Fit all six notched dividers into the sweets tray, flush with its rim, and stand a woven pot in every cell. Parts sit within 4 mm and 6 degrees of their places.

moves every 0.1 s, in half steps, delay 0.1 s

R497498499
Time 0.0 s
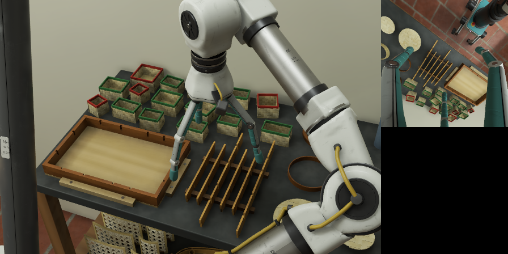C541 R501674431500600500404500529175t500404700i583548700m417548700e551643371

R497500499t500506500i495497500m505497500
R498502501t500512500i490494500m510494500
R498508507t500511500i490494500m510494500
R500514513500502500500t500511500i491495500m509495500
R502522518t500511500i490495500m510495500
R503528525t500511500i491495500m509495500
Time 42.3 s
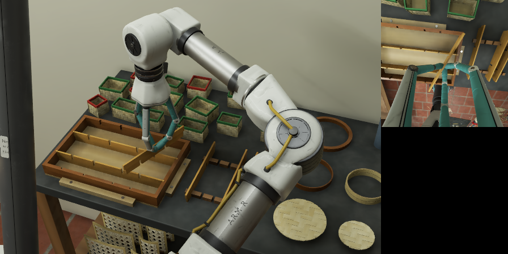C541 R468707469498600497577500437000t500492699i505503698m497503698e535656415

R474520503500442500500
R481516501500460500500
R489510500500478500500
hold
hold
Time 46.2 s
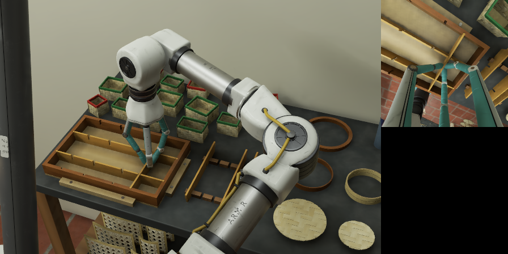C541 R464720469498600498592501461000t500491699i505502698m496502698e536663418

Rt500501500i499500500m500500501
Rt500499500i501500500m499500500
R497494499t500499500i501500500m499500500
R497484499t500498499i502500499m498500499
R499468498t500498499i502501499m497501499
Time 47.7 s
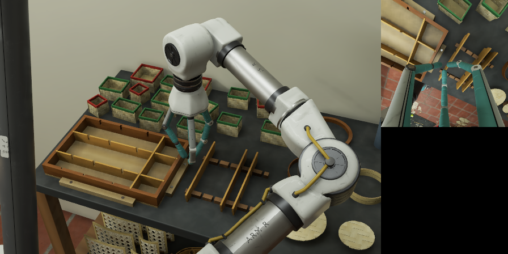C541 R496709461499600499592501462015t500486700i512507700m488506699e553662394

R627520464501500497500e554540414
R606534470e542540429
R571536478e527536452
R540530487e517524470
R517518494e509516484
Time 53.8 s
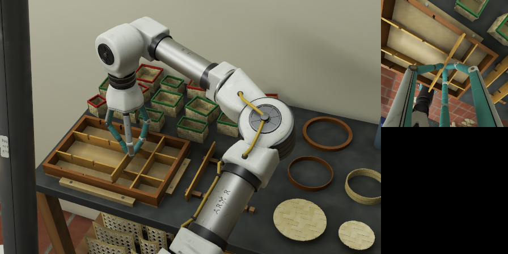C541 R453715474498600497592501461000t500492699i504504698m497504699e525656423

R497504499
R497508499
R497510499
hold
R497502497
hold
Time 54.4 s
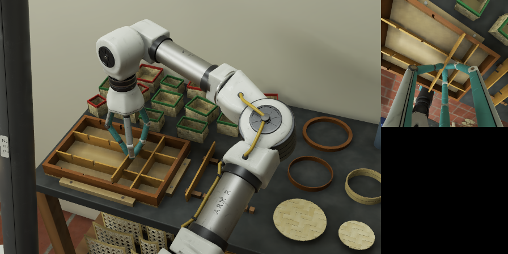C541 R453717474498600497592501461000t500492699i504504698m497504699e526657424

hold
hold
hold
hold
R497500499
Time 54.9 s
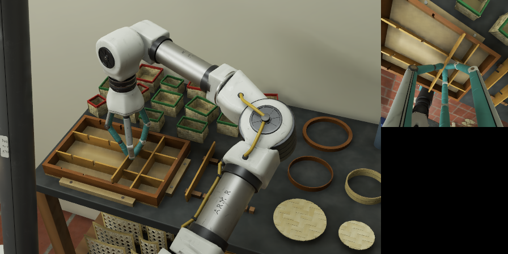C541 R453717474498600497592501461000t500492699i504504698m497504699e526657424

R497502499
R497506499
hold
hold
hold
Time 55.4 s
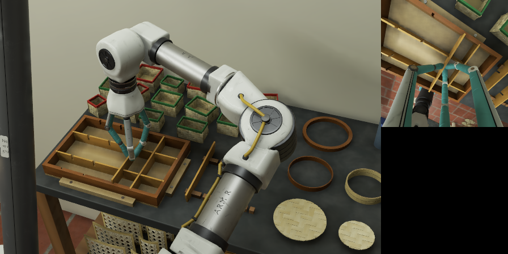C541 R453718474498600497592501461000t500492699i504504698m497504699e526657424

hold
R497502499502498499500
R497506497504498499500
R497508497
R499508496506500498500
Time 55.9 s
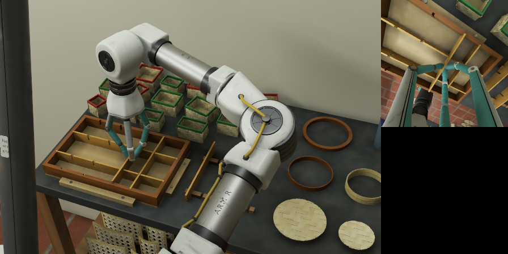C541 R453719474498600499592501462000t500492699i504504698m497504699e526658424

hold
hold
R497498499
hold
hold
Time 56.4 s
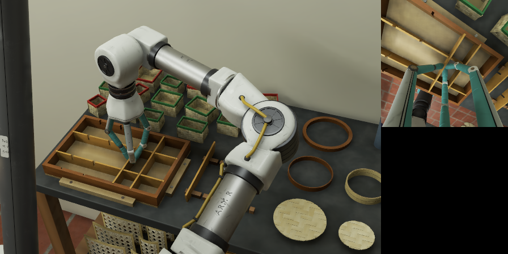C541 R453720474499600500592501462000t500492699i504504698m497504699e527658423

Rt500510497i489493495m511493495
R497500499t500499500i500500501m500500501
R497498499i501500500m499500500
R497494499t500499499i501500499m499500499
R497484499t500499499i501501499m499501499
R497470499t500498500i502501500m498501500
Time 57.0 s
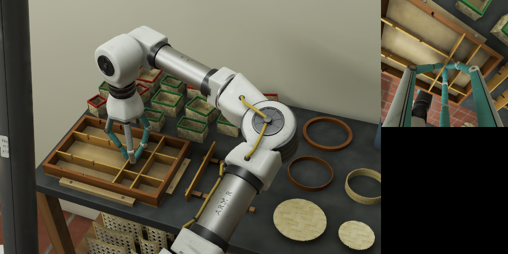C541 R453719474499600500592501462005t500489699i507505699m494505699e527658423

R501450497t500496500i503501500m496502500
R509438495t500498500i503501500e498472488
R529446492499500498500i503501500m496501500
R557464486t500500501
R590484478i502500501
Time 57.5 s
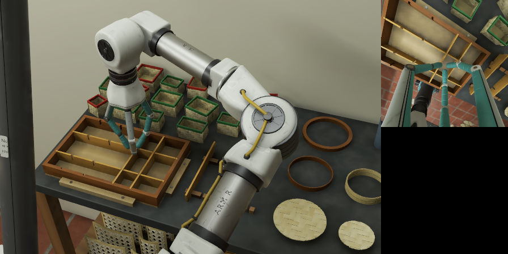C541 R458709473499600500592501462013t500486699i511507699m489507699e528653420

R618494474m499500500
R636498469
R640504468e587528419
R626520471501500497500
R604534475
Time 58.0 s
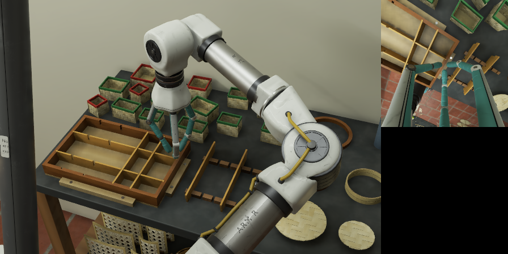C541 R486710467499600500592501462014t500486700i512507700m488507699e546658404

R568538483
R541532489
R515518494
R503506497499500498500
hold
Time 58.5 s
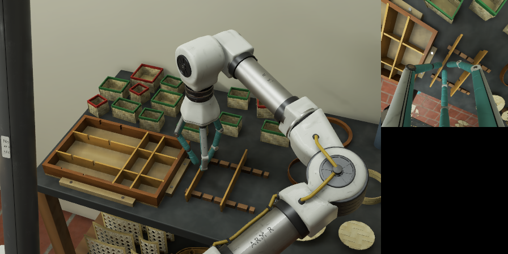C541 R496716464500600501592500462014t500486700i512507700m488507699e552663398

hold
R497510499
R497520499t500503500i497499500m502499501
R497528499t500506500i495497500m503498501
R497524499i495497500m504497500
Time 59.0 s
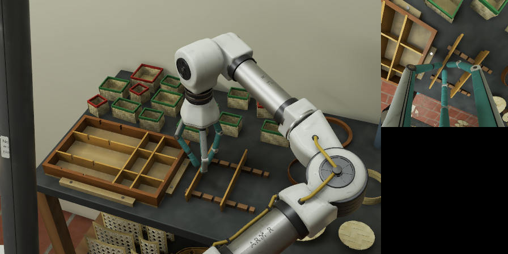C541 R496719464500600500592500462009t500490700i509505700m490506700e552664398

R497514499t500506500i495497500m505497500
Rt500500499i500500499m505497500
Rt500500499m505496499
Rt500507497i494495497m505496497
Rt500516495i484490494m513491493
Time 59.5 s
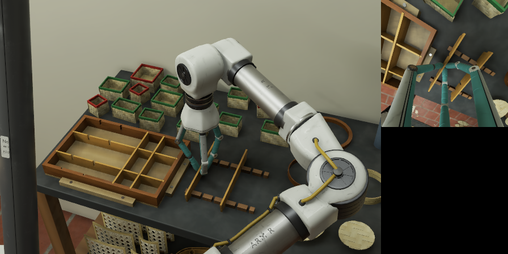C541 R496721464500600500592500462003t500490700i507505699m495504700e552665398

R497498499t500522492i477486490m521487489
Rt500522492i477485489m523485488
hold
Rt500520492i477485488
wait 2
R499486498
R499472498
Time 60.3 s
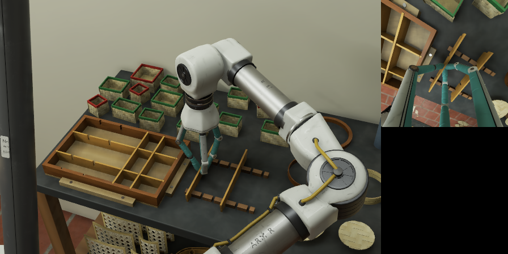C541 R496721464500600500592500462000t500493699i504504699m496504699e552665398

R497446499
R495426498e488468502
R485424501
R470436505
R443462514
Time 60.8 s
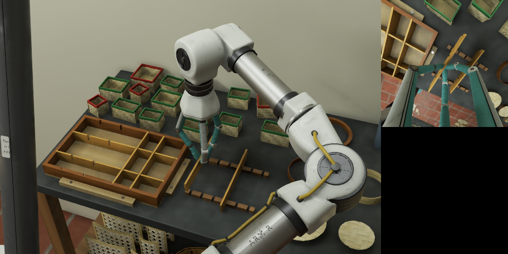C541 R495709465500600500592500462000t500493699i503504699m496504699e549659399

R417480522498500501500
R390492530
R369498533496500501500e426478576
R357498535
R354498537498500501500
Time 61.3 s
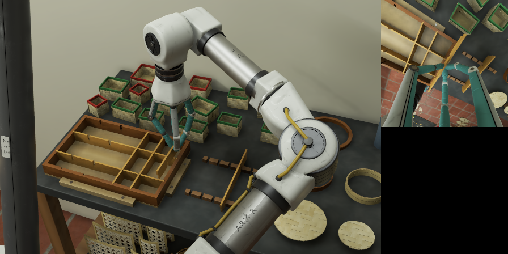C541 R475706470500600498592500462000t500493699i503504699m496504699e535654414

R354498537
R358502537498500501500
R369510533
R387518529e414502551
R418520520501500502500
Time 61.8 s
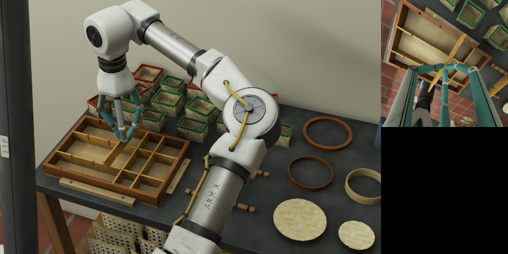C541 R444707479500600497592499462000t500493699i503504699m496504699e512652429

R445516514
R472508506501500502500
hold
hold
hold
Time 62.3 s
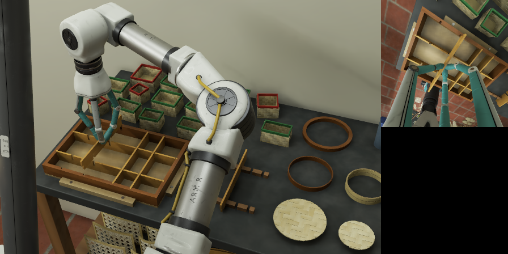C541 R435710481499600496592500462000t500493699i503504699m496504699e507652432

R497504497502498499500
R495508498502496499500
R495510498
R496510500
R497508499
